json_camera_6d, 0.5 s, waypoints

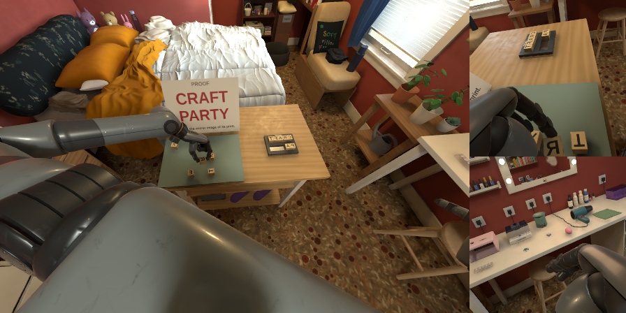R 534 139 349, 39 -20 90, 83 50 -25, 96, tips 17 -13 122, 29 106 123, 6 107 125, -18 107 121. L -138 6 663, 2 82 57, -83 33 -44, 11, tips 16 -27 123, 25 -66 125, 6 -44 64, -14 -42 57. Base. Head 27 58. Camera 1449, 0 -54 -84
{"right": {"position": [0.534, 0.139, 0.349], "rotation": [0.398, -0.845, -0.358, 0.832, 0.496, -0.247], "gripper": 0.096, "thumb": [0.017, -0.013, 0.122], "index": [0.029, 0.106, 0.123], "middle": [0.006, 0.107, 0.125], "ring": [-0.018, 0.107, 0.121]}, "left": {"position": [-0.138, 0.006, 0.663], "rotation": [0.555, 0.465, -0.689, -0.831, 0.335, -0.444], "gripper": 0.011, "thumb": [0.016, -0.027, 0.123], "index": [0.025, -0.066, 0.125], "middle": [0.006, -0.044, 0.064], "ring": [-0.014, -0.042, 0.057]}, "base": [0.000, 0.000, 0.000], "head": [0.480, 1.004]}

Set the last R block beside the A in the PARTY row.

{"right": {"position": [0.534, 0.139, 0.349], "rotation": [0.398, -0.845, -0.358, 0.832, 0.496, -0.247], "gripper": 0.096, "thumb": [0.017, -0.013, 0.122], "index": [0.029, 0.106, 0.124], "middle": [0.006, 0.107, 0.125], "ring": [-0.018, 0.107, 0.121]}, "left": {"position": [-0.019, -0.025, 0.680], "rotation": [0.761, 0.311, -0.569, -0.638, 0.517, -0.570], "gripper": 0.000, "thumb": [0.018, -0.038, 0.121], "index": [0.024, -0.055, 0.122], "middle": [0.006, -0.045, 0.064], "ring": [-0.013, -0.042, 0.056]}, "base": [0.000, 0.000, 0.000], "head": [0.479, 1.004]}
